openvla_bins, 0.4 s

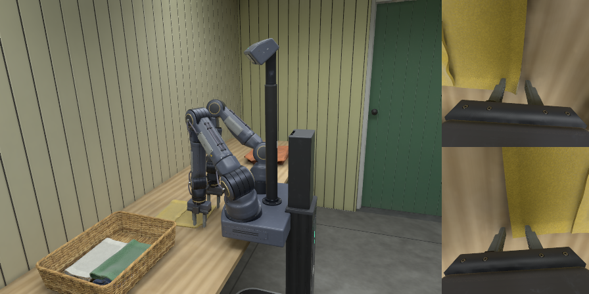R -40 323 1761, 0 96 29, -95 -9 29, 41. L -105 380 1575, 0 96 30, 94 10 -33, 41. Base. Camera 1612, -5 -96 -28

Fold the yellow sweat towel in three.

128 131 128 128 128 128 96 127 131 129 128 128 128 95 128 128 128
